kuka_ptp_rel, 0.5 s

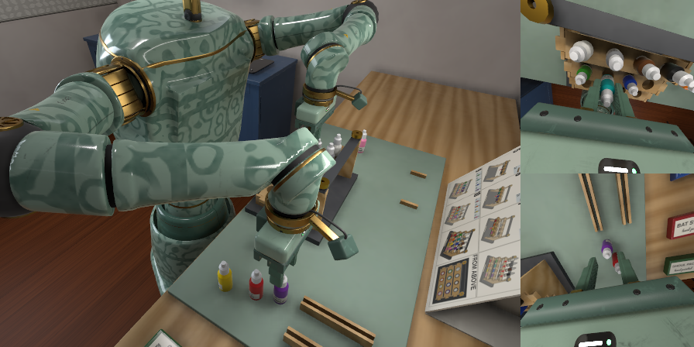R joints 124 52 -113 105 131 -98 79, 512 -276 928, 0 0 -100, 0 -100 0, 36. L joints 118 19 -95 112 136 -103 123, 418 30 958, 0 0 -100, 0 -100 0, 24. Torso joints 227. Base. Camera 621 -536 1347, -40 67 -63, 85 53 2

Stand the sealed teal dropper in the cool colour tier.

R: PTP_REL {A1 -3.15, A2 0.11, A3 0.03, A4 0.25, A5 -3.59, A6 2.69, A7 -1.10}
L: PTP_REL {A1 -1.22, A2 -0.19, A3 -0.55, A4 -0.22, A5 -1.67, A6 0.63, A7 -0.33}
L: GRIP(18.5)
